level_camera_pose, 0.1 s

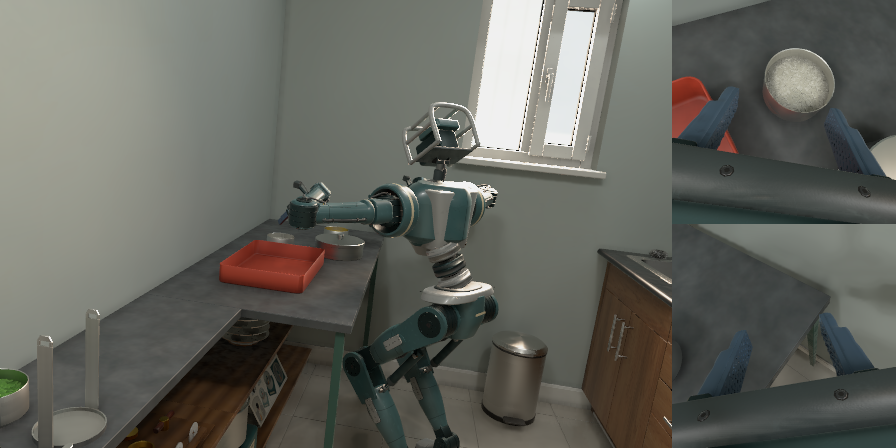R 302 389 2443, -44 64 63, 81 -2 58, 64. L -135 405 2001, -51 65 57, 74 0 67, 80. Base. Camera 545, 2 20 98, 100 -10 0
R575597861456564563581498558064 L466601750449565557574500567080 B500500500

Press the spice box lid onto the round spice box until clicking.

L458600746442565550565500576080
